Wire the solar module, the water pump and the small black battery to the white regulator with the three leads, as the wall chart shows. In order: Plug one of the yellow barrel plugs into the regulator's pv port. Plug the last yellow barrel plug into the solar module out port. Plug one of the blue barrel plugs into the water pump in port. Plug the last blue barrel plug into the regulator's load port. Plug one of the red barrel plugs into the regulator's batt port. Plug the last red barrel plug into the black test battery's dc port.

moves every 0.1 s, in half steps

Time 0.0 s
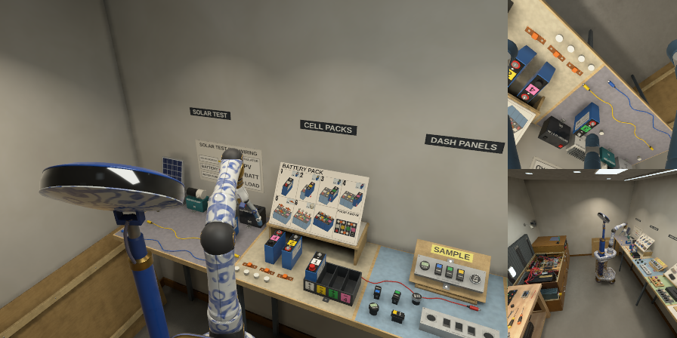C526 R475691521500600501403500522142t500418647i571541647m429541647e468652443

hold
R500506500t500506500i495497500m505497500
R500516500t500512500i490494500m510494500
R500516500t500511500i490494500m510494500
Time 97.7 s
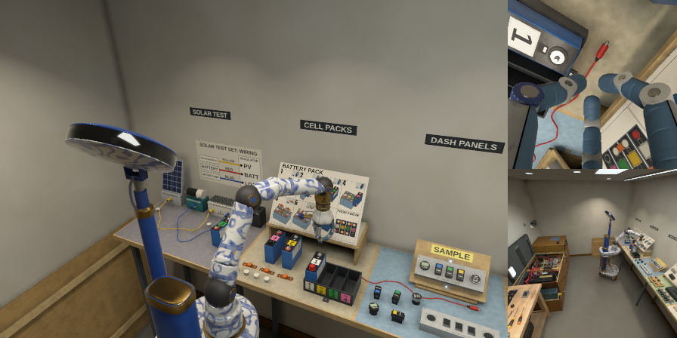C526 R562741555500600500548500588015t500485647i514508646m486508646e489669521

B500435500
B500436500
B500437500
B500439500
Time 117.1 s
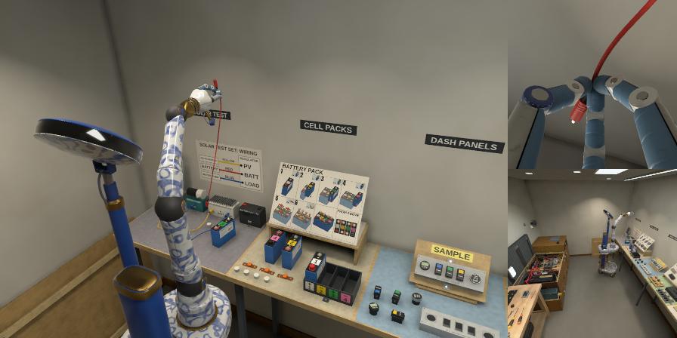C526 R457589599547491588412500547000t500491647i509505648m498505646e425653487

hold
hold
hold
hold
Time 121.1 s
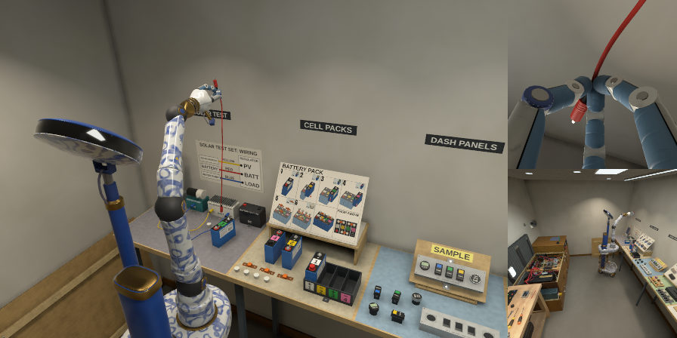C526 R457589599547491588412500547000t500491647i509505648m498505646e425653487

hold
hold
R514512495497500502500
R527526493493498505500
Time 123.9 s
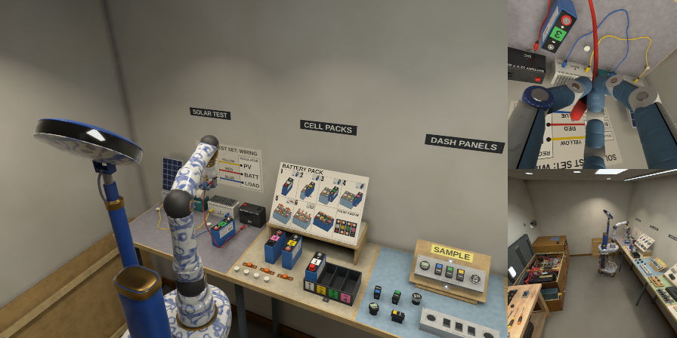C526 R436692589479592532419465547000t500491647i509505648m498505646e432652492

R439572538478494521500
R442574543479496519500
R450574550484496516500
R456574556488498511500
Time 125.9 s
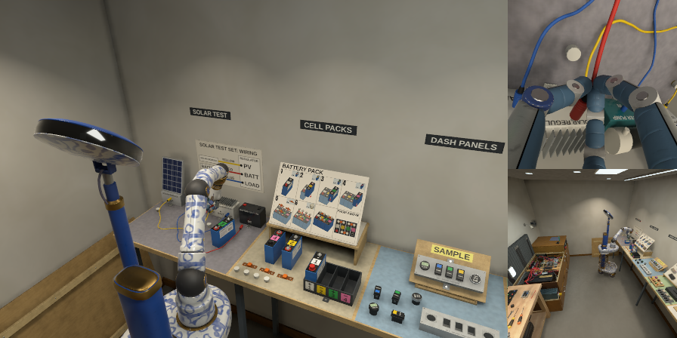C526 R426751641464592514423461550000t500491647i509505648m498505646e434677554

hold
R490488485
R479474471
R472458456
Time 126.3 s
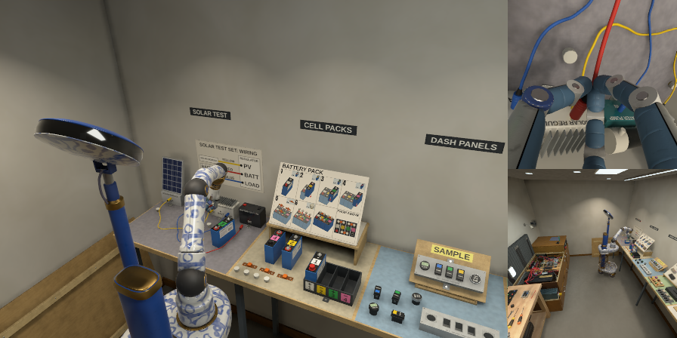C526 R424748639464592515423461550000t500491647i509505648m498505646e433674551

R472448446
R477438433504500495500
R485432423505502489500
R494426419508502487500
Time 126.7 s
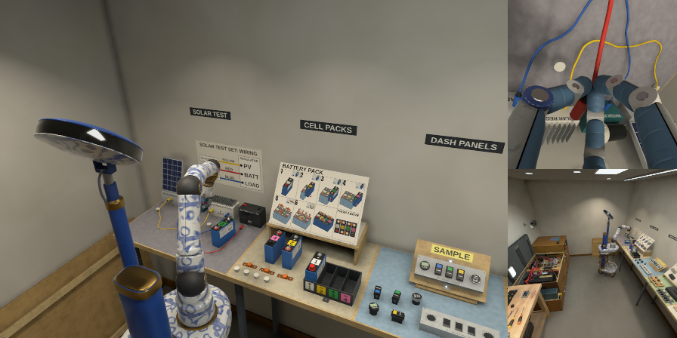C526 R420736625467593518422463550000t500491647i509505648m498505646e430663535

R504424419508502484500
R515422421510502483500
R524422422509504481500
R530422425509504481500
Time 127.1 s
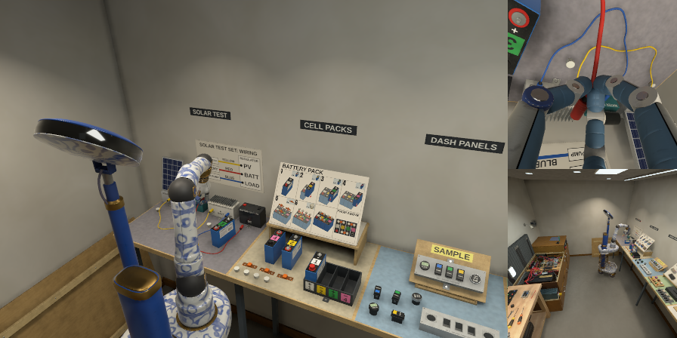C526 R423721609478594526419468549000t500491647i509505648m498505646e430654513

R535422429511504480500
R539422434512504479500
R544420437512504479500
R546418441512504479500
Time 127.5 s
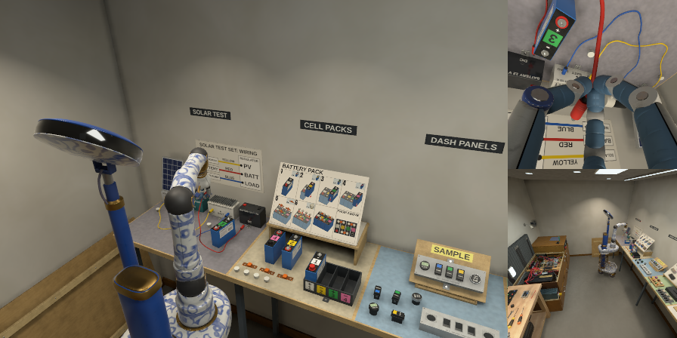C526 R431705595492593535416475549000t500491647i509505648m498505646e432652492

R550416445512504479500
R552416449513504476500
R554416452513504476500
R554414455512504479500
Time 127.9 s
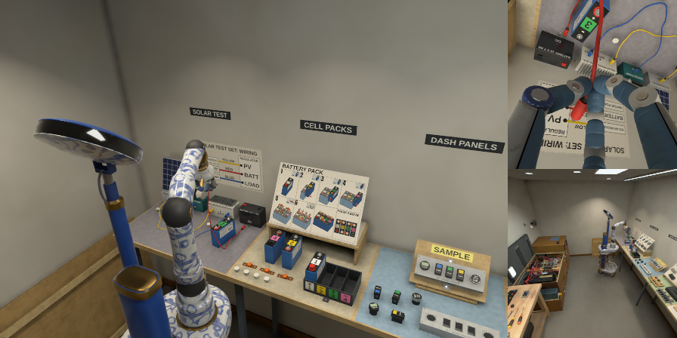C526 R440690585505590543415482549000t500491647i509505648m498505646e432654479

R556412458512504479500
R556412461512504479500e506506474
R553412465512504482500
R553414468510504483500
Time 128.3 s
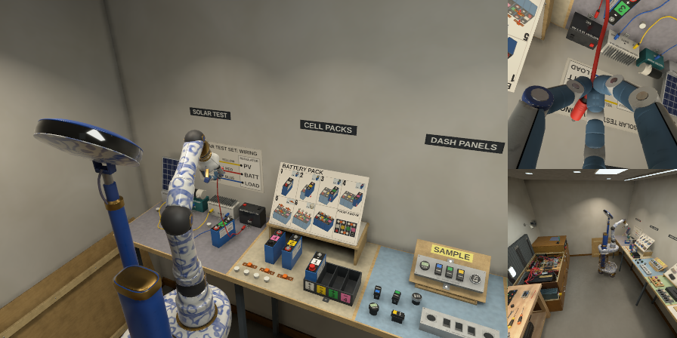C526 R453669576520583552414489550000t500491647i509505648m498505646e433655473

R550420470508504484500
R543428474508504487500
R537440479506502491500
R528452485504502492500
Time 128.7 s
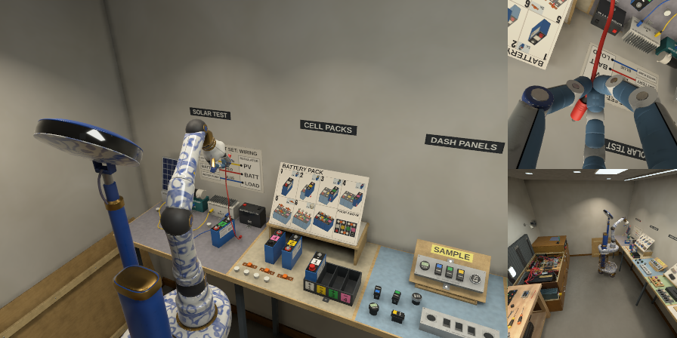C526 R463654570528578556414494551000t500491647i509505648m498505646e433655473

R520466491504502495500
R511480495
hold
hold
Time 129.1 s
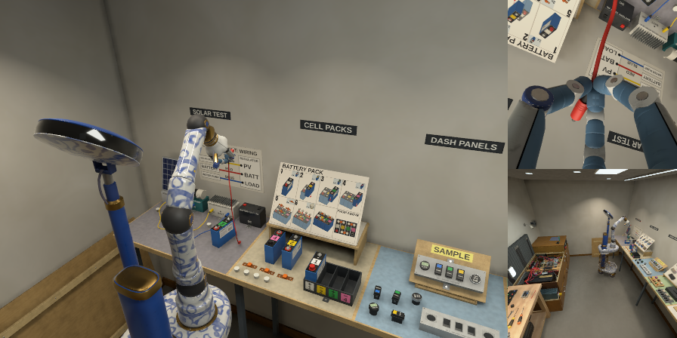C526 R466649569530577557415495552000t500491647i509505648m498505646e433655474

hold
hold
hold
hold
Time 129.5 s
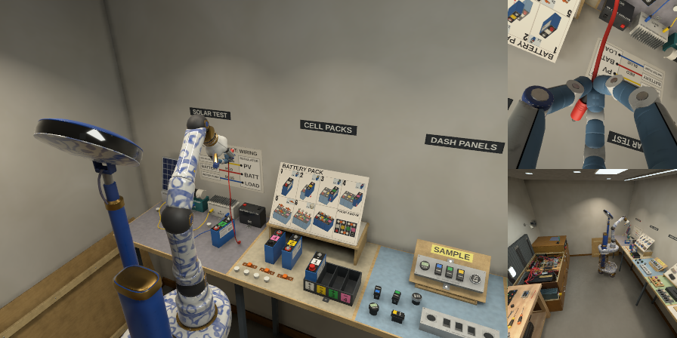C526 R466649569530577557415495552000t500491647i509505648m498505646e433655474

hold
hold
hold
hold
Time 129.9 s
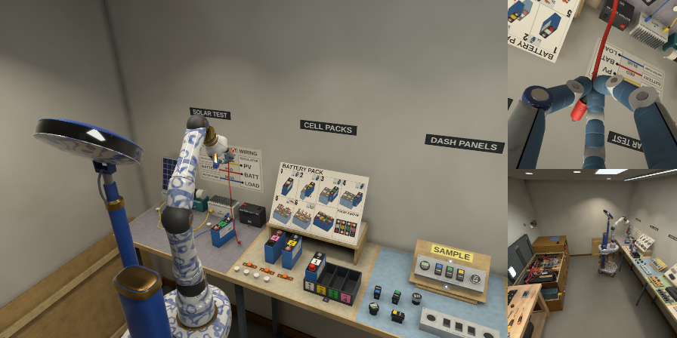C526 R466649569530577557415495552000t500491647i509505648m498505646e433655474

R489518488498500501500
R476536476495500503500
R459556466493498507500
R447570466491498509500
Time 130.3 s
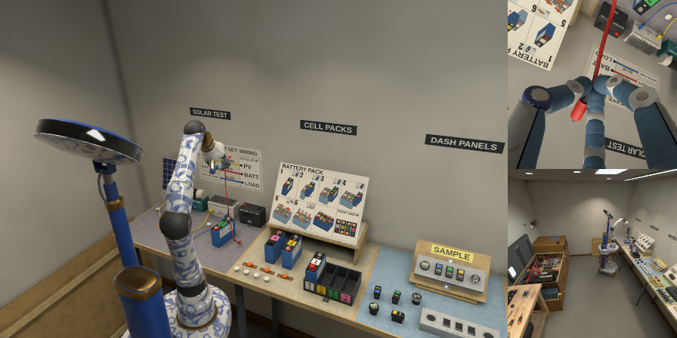C526 R461656565528579555415495552000t500491647i509505648m498505646e433657467

R437578476491498511500
R432582487488498514500
R429582503486498515500
R427580515486498515500
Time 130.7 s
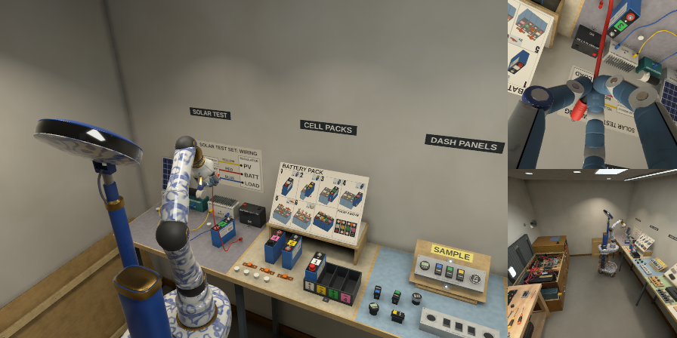C526 R447673562521585549415491551000t500491647i509505648m498505646e432659460

R426578527486498515500
R429578535484498516500
R433576544485498518500
R435574550485496518500
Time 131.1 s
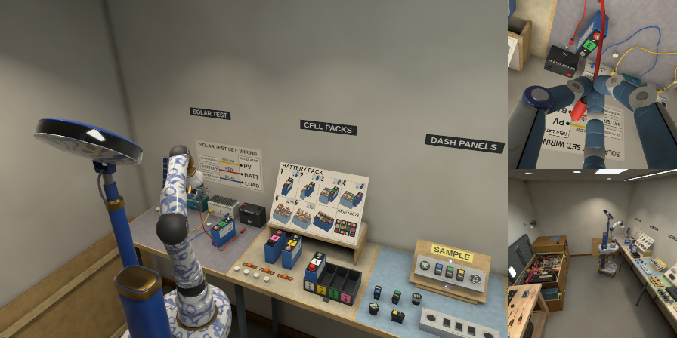C526 R432690568511591540415488552000t500491647i509505648m498505646e431657466

R438572558485496518500
R443570565485498518500
R450570572487498516500
R458570576487498516500
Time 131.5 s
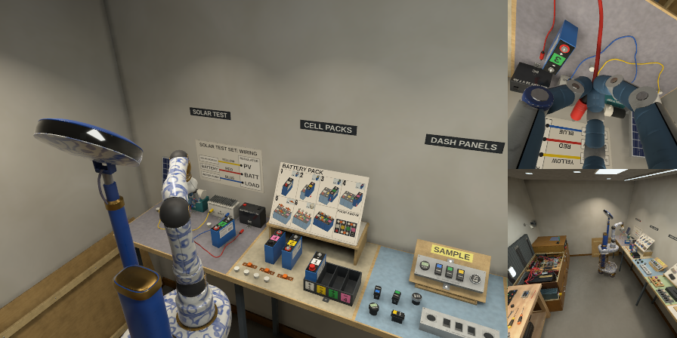C526 R419705581500595530416484552000t500491647i509505648m498505646e430653482

R464570581487498516500
R469570585489498515500
R478568587490496514500
R486568588490498514500
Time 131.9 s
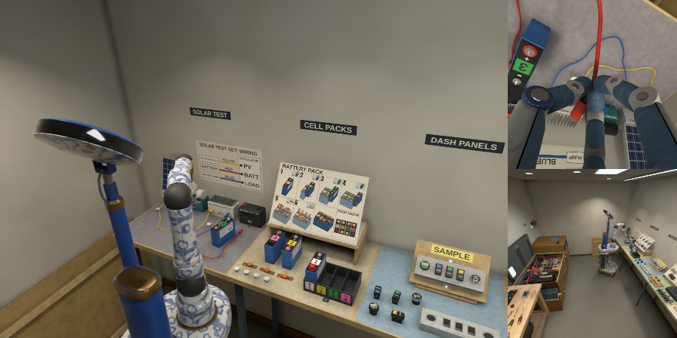C526 R412720597490597520417480552000t500491647i509505648m498505646e429653505

R497570590490498514500
R506570591492498513500
R517570591494498509500
R525570588497500507500
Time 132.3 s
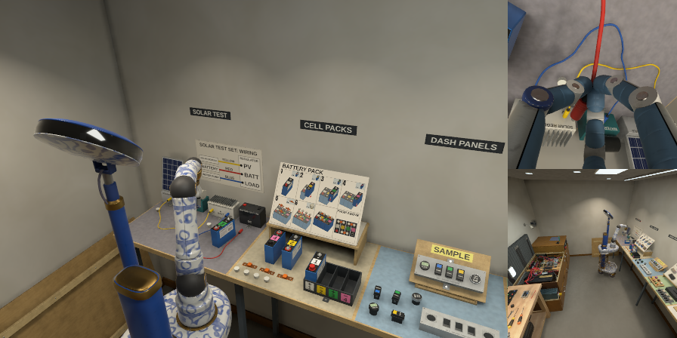C526 R412734616481597513418478553000t500491647i509505648m498505646e428659528

R534570583
R542570580
R545572578
R547576574
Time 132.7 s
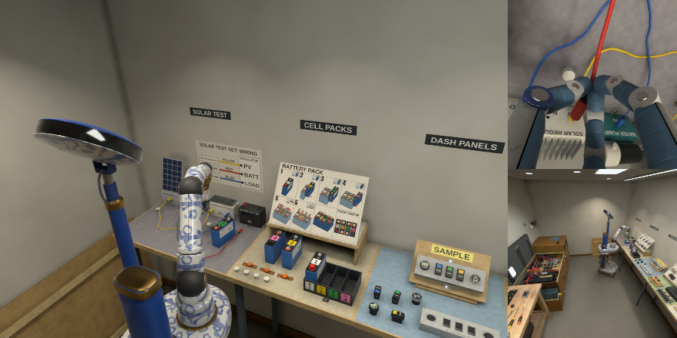C526 R419749632480597512419477553000t500491647i509505648m498505646e431669546

R543576565e512558565
R537574552
R525560536
R519544523
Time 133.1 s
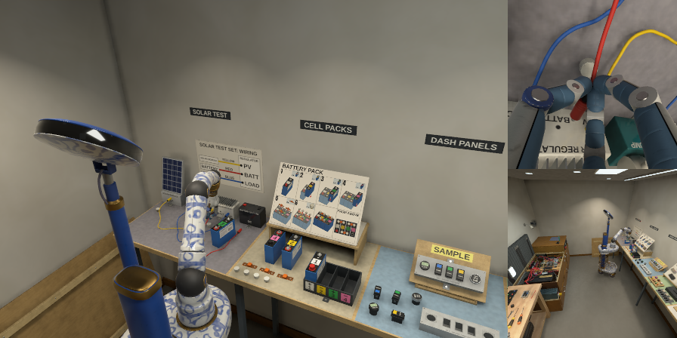C526 R426764643480597512419476553000t500491647i509505648m498505646e434681558

R509524513
R505512507
hold
hold
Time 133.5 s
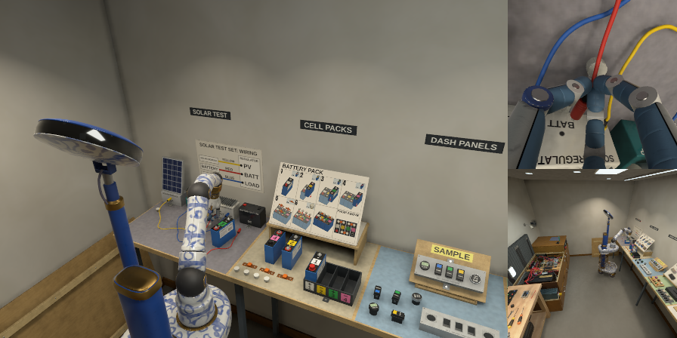C526 R428768645480597513419476553000t500491647i509505648m498505646e434683560

R500500500
hold
hold
hold
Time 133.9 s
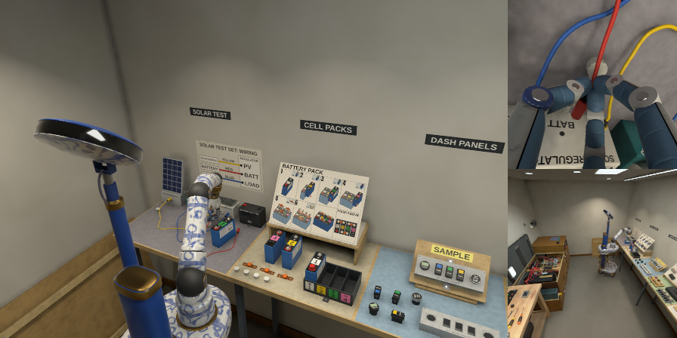C526 R428768645480597513419476553000t500491647i509505648m498505646e434683560

hold
hold
R511496509501498502500
R523494518505498504500
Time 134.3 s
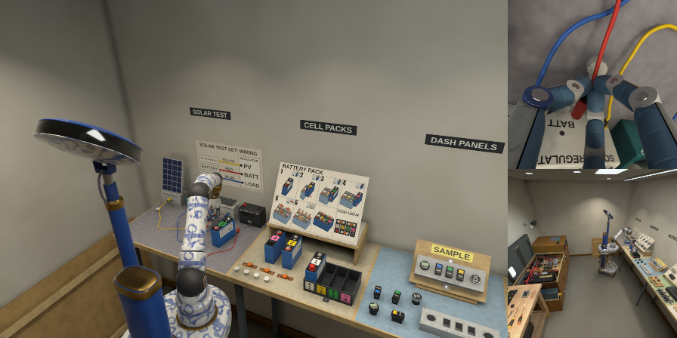C526 R428768645479597513418476552000t500491647i509505648m498505646e435683560

R526496523505498504500
R519500521505498504500
R509502513
hold
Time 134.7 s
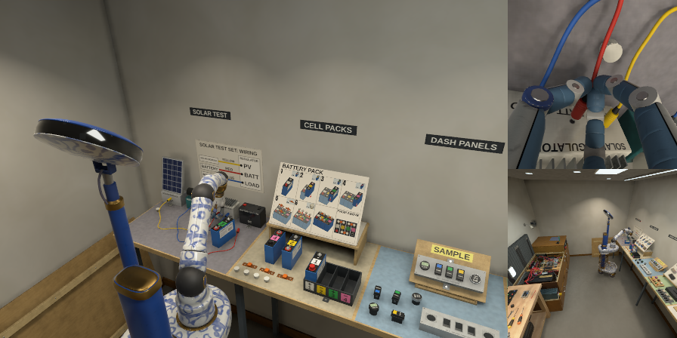C526 R432768650477596516418472551000t500491647i509505648m498505646e438686562

hold
hold
R502500503
R502502506
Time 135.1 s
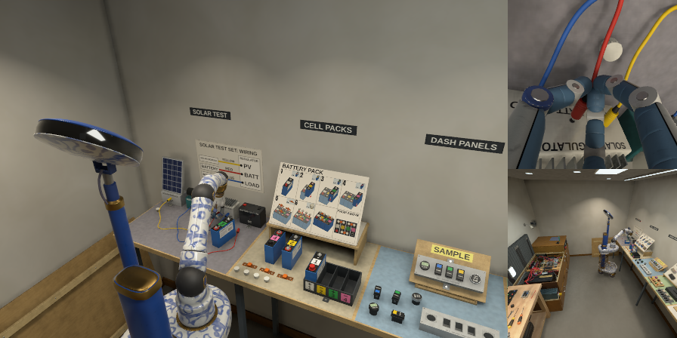C526 R432767650477596516418472550000t500491647i509505648m498505646e438686562

R501504509
R501504509
R500504507
R500504507
